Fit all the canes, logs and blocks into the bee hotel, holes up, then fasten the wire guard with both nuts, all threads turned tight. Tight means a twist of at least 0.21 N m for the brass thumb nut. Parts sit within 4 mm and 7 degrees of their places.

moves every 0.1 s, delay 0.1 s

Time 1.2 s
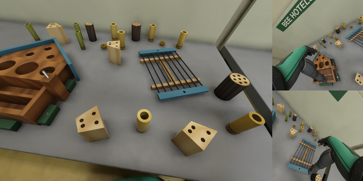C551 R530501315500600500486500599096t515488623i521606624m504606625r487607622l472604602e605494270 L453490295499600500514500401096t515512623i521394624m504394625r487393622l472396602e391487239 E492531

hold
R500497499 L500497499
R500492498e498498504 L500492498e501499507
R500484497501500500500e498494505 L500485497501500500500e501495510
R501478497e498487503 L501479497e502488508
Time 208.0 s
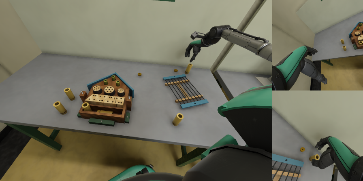C548 R592590412500600499492501600043t515518624i524576625m507576625r490540566l478539560e605534304 L384525275500600500531500405096t515512623i521394624m504394625r487393622l472396602e381525182 E472543

R520516509
R508514503
R501508500
R500504499
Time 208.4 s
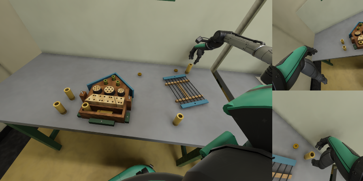C548 R600597415500600499493501600043t515518624i524576625m507576625r490540566l478539560e601535308 L384525275500600500531500405096t515512623i521394624m504394625r487393622l472396602e381525182 E472543

R500502500
hold
hold
hold
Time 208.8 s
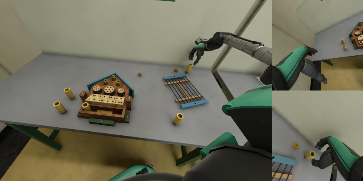C548 R600598415501600500493500600043t515518624i524576625m507576625r490540566l478539560e601536308 L384525275500600500531500405096t515512623i521394624m504394625r487393622l472396602e381525182 E472543

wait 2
R499505500500501501500
R498511500501501501500t500505500i500498500m500498500r500500499l500500499
R498515500t500502500r501500500l501500500
R500516499m500499500r501500500
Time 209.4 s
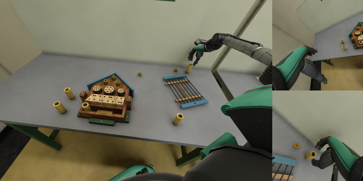C548 R600599415500600500493500600042t515519624i524576625m507576625r490540566l478539560e601536308 L384525275500600500531500405096t515512623i521394624m504394625r487393622l472396602e381525182 E472543

R500513500t500506499i500496499m500496499r500500499l500500499
R500509500t500503500i500496500m500496500r499500500l500499500
Rt500504500i500498500m500498500l500500499
Rt500499501m500499501l500500501
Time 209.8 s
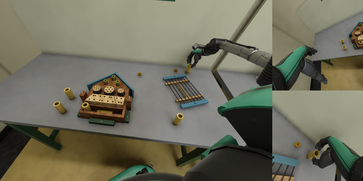C548 R599605415500600500494500600033t515524624i524572625m506572625r490540565l479539559e600538309 L384525275500600500531500405096t515512623i521394624m504394625r487393622l472396602e381525182 E472543

Rt500502500i500499500m500499500
Rt500507499i500496500m500496499r500500498l500500499
Rt500504500m500495500r501500500l501500500
Ri500496500r500500501
Rt500501500i500499500m500499500r500500501
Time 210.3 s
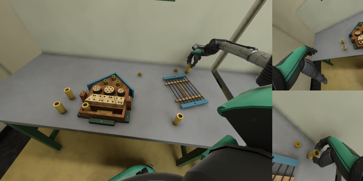C548 R599605415500600500493500600026t516528624i524568625m506569625r490540565l479539559e600538309 L384525275500600500531500405096t515512623i521394624m504394625r487393622l472396602e381525182 E472543

Rt500508498i500498499m500498498r500500498l500501498
Rt501514496i499496498m500496497r500500497l500500497
Rt501512497r500500497
Rt501512497i499494499m499493498r500500497l501500498
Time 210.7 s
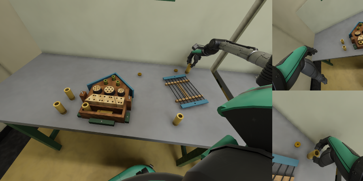C548 R599605415500600500494500600024t515529624i524567625m507568625r490540564l479540558e600538309 L384525275500600500531500405096t515512623i521394624m504394625r487393622l472396602e381525182 E472543

Rt501511497r500500497l501501498
Rr500500497l501501498
Rr500500497l500500498
hold
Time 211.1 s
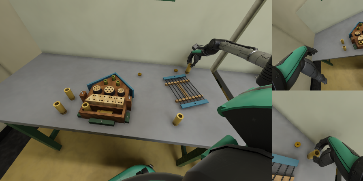C548 R599605415500600500494500600023t516530624i523567625m506567625r490540560l479540555e600538309 L384525275500600500531500405096t515512623i521394624m504394625r487393622l472396602e381525182 E472543

Rr500501497l500500498
hold
hold
R500495499t500511497r499501499l500501499
R500487499
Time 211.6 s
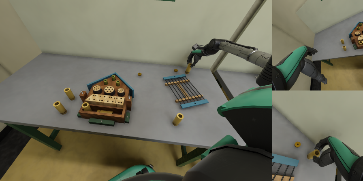C548 R599605415500600500494500600023t516530624i523567625m506567625r490541557l479540552e600538309 L384525275500600500531500405096t515512623i521394624m504394625r487393622l472396602e381525182 E472543

R500471500
R500456500r500501499l500501499
R496444497
R490440492
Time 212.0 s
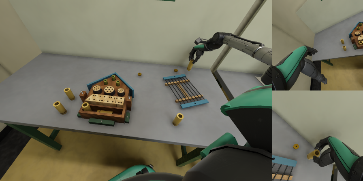C548 R599595415500600501494499600023t515530624i523567625m506568625r490542557l478541552e602535307 L384525275500600500531500405096t515512623i521394624m504394625r487393622l472396602e381525182 E472543

R473453481
R456471470
R445488463
R442496461
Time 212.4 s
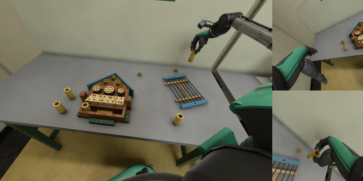C548 R589576408500600501494499600023t515530624i523567625m506568625r490542556l478542551e607531300 L384525275500600500531500405096t515512623i521394624m504394625r487393622l472396602e381525182 E472543

R441501460
R440501460
R441502460
R440501460
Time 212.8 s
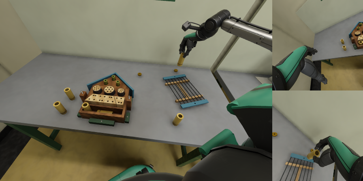C548 R566575392500600502494499600023t515530624i523567625m506568625r490542556l478542551e612530294 L384525275500600500531500405096t515512623i521394624m504394625r487393622l472396602e381525182 E472543

R440501460
R441501461
R441502461
R441501461
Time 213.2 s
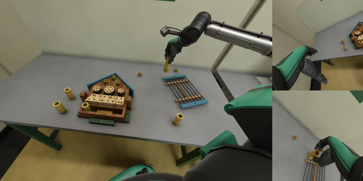C548 R542575376500600501494499600023t515530624i523567625m506568625r490542556l478542551e610530296 L384525275500600500531500405096t515512623i521394624m504394625r487393622l472396602e381525182 E472543

R441501460e479503529
R442500461e473500532
R442499461499500500500e464502536
R442501460e459505537
